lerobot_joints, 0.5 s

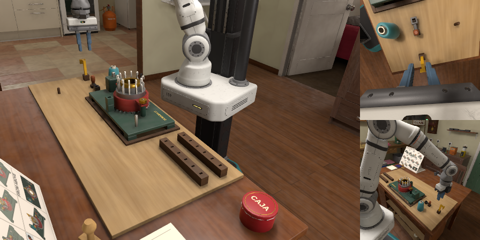R joints 50 16 110 3 56 -119, 364 -347 160, 2 5 -100, 93 -38 0, 26. Torso joints 384. Camera 1035 734 527, -67 -55 -49, -65 75 5
{"j1.pos": 49.9, "j2.pos": 15.6, "j3.pos": 110.2, "j4.pos": 2.9, "j5.pos": 55.6, "j6.pos": -119.3, "grip.pos": 24, "t1.pos": 384.0}

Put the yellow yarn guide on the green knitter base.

{"j1.pos": 51.8, "j2.pos": 20.6, "j3.pos": 109.4, "j4.pos": 2.8, "j5.pos": 51.4, "j6.pos": -128.5, "grip.pos": 24, "t1.pos": 384.0}
